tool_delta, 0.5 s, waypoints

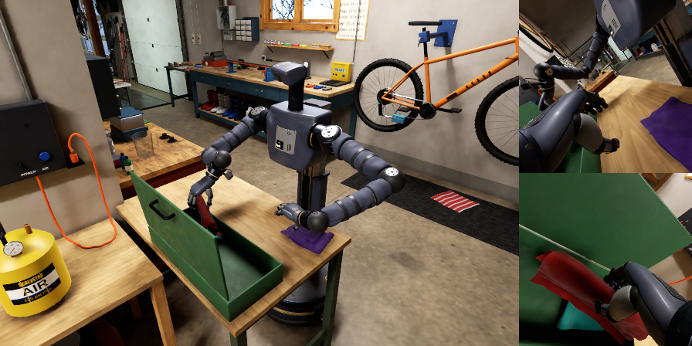R -255 724 1078, -4 100 -3, -86 -5 -50, 29, tips 16 25 124, 21 70 125, 4 69 125, -13 66 122, -27 66 109. L 102 764 1039, -26 86 44, 43 51 -75, 64, tips 15 -7 124, 21 -86 125, 4 -86 125, -12 -87 122, -28 -89 109. Base. Camera 926, -1 46 89, 100 2 0

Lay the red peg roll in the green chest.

R500500499500500500485t500518495i500488497m500496499r500498500l500500500 L500500500500500500501t500500500i500501500m500500500r500501500l500500500 B500500533
